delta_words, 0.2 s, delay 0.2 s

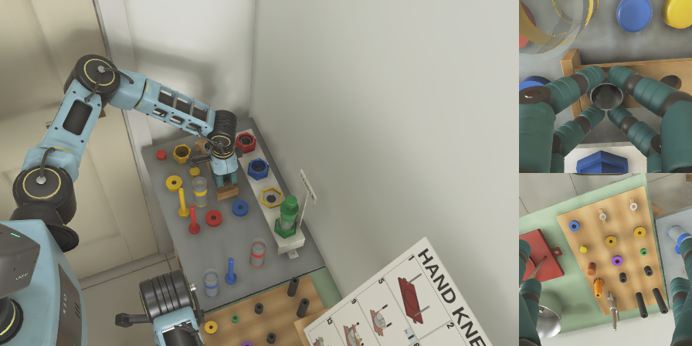R -98 1026 269, 0 100 0, -8 0 100, 112, tips 19 -66 131, 19 66 131, -19 66 131, -19 -66 131. L -31 1258 743, 0 100 0, -30 0 95, 2, tips 19 10 130, 19 -9 131, -19 -8 131, -19 10 132. Base. Camera 1308, 4 85 52, 100 -5 0

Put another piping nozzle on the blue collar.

Ri500500500m500500500 L right 1 up 40 away 1 close 2t499493497i500513493m500513494r500486493 B500500500
